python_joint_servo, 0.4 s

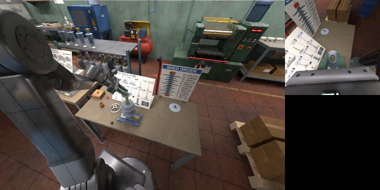R joints 48 27 100 -47 71 -55, 184 -435 324, -61 -36 -71, -51 86 0, 26. Torso joints 459. Base. Head -62 45. Camera -132 -74 763, 33 -63 -71, -89 -46 0
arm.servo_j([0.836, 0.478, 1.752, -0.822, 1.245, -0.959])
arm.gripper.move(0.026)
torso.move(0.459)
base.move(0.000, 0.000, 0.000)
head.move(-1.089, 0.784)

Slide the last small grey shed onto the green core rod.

arm.servo_j([0.837, 0.488, 1.763, -0.828, 1.229, -0.942])
arm.gripper.move(0.018)
